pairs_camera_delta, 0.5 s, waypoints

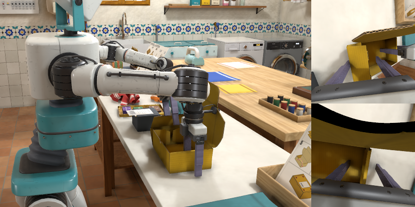R 130 221 1213, 1 96 26, 25 25 -94, 99. L 69 86 1413, 12 97 -21, 22 -23 -95, 99. Base. Camera 578, 1 -96 -29

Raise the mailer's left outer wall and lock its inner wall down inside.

R: position x=-1 y=+6 z=+1 rotation rx=-1.3 ry=+0.1 rz=-0.1 grip=+1 | L: position x=+6 y=-22 z=-26 rotation rx=-20.1 ry=+1.6 rz=-5.2 grip=-1 | base forward=+0 left=+0 turn_left=+0.0
